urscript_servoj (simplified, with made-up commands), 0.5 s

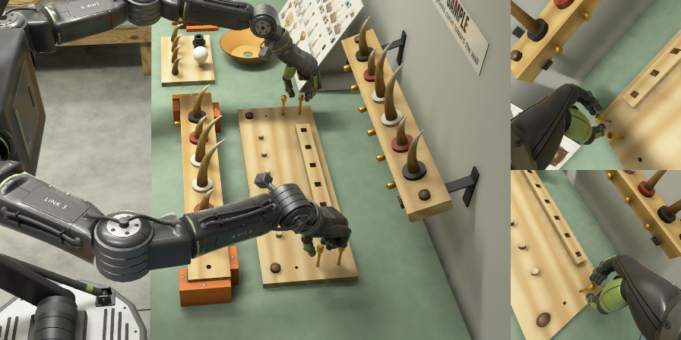R joints 89 37 -96 59 100 -47 -12, 670 -242 66, 0 0 -100, 87 50 0, 24, tips 15 28 124, 24 66 125, 7 66 125, -10 41 66, -21 39 60. L joints 92 28 -106 41 106 -45 -5, 716 270 66, -1 0 -100, -96 26 1, 24, tips 15 -27 124, 23 -67 125, 6 -66 125, -10 -40 66, -22 -40 59. Torso joints 400. Base. Camera 419 -1076 1089, 10 72 -69, 99 -12 2
right: servoj([1.5538, 0.6489, -1.6805, 1.0255, 1.7410, -0.8217, -0.2015])
right: rq_move(192)
right: set_thumb([0.015, 0.028, 0.124])
right: set_index([0.024, 0.066, 0.125])
right: set_middle([0.007, 0.066, 0.125])
right: set_ring([-0.010, 0.041, 0.066])
right: set_little([-0.021, 0.039, 0.060])
left: servoj([1.6018, 0.4928, -1.8510, 0.7191, 1.8438, -0.7788, -0.0870])
left: rq_move(190)
left: set_thumb([0.015, -0.027, 0.124])
left: set_index([0.023, -0.067, 0.125])
left: set_middle([0.006, -0.066, 0.125])
left: set_ring([-0.010, -0.040, 0.066])
left: set_little([-0.022, -0.040, 0.059])
set_torso([0.400])
set_base([0.000, 0.000, 0.0000])

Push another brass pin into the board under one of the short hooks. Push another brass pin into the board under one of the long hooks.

right: servoj([1.5570, 0.6541, -1.6823, 1.0367, 1.7367, -0.8212, -0.1931])
right: rq_move(197)
right: set_thumb([0.015, 0.029, 0.124])
right: set_index([0.024, 0.065, 0.125])
right: set_middle([0.007, 0.064, 0.125])
right: set_little([-0.021, 0.039, 0.059])
left: servoj([1.6027, 0.4957, -1.8505, 0.7210, 1.8433, -0.7795, -0.0877])
left: rq_move(195)
left: set_thumb([0.015, -0.029, 0.124])
left: set_index([0.023, -0.065, 0.125])
left: set_middle([0.006, -0.064, 0.125])
left: set_little([-0.021, -0.040, 0.059])
